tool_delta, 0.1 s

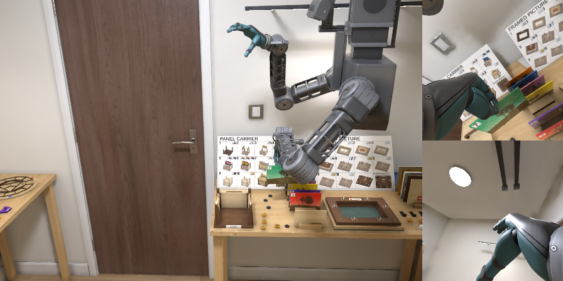R 113 158 1579, -70 34 -63, -48 -88 6, 96, tips 15 -12 123, 21 106 124, 4 106 125, -13 107 122. L 329 763 1684, -2 100 1, -6 0 -100, 1, tips 15 -39 124, 21 -55 125, 4 -54 125, -13 -53 121. Base. Camera 992, -1 35 94, 100 3 0

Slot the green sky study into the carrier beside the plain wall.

R500500500t500500500 L455512480500499502499t500495499i500503500m500501500r501500500 B500500500
